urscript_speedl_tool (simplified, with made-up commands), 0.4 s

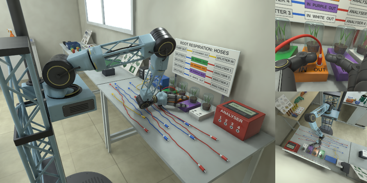R 290 589 1166, 91 3 40, 41 -7 -91, 19, tips 0 -22 157, 30 123 159, 0 20 160, -30 124 157. Base. Camera 659, 0 43 90, 100 0 0

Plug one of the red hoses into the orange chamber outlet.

speedl(in_tool([0.014, -0.007, -0.187, 0.02, -0.29, -0.02]), a=5)
rq_move(217)
set_thumb([0.000, 0.000, 0.000])
set_index([0.000, 0.000, 0.000])
set_middle([0.000, 0.000, 0.000])
set_ring([0.000, 0.000, 0.000])
set_base([0.000, 0.000, 0.000])
